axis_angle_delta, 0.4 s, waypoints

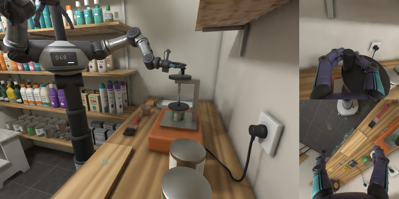R 358 1 1395, 0 0 -100, 0 100 0, 83, tips 0 -50 96, 8 49 97, -8 49 97. L 463 470 1239, 83 54 -12, 54 -84 0, 13, tips 0 11 95, 8 -13 97, -8 -13 97. Camera 950 28 1300, -83 45 -32, 48 88 -2

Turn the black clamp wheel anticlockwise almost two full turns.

right position: 0.0 0.0 0.0; rotation: 0.51 -0.62 -0.60 0.1
left position: -1.4 -3.5 0.0; rotation: -0.04 -0.02 -1.00 2.9; gripper: 0.4; thumb: 0.0 0.1 0.1; index: 0.0 0.2 -0.1; middle: 0.0 0.3 -0.1
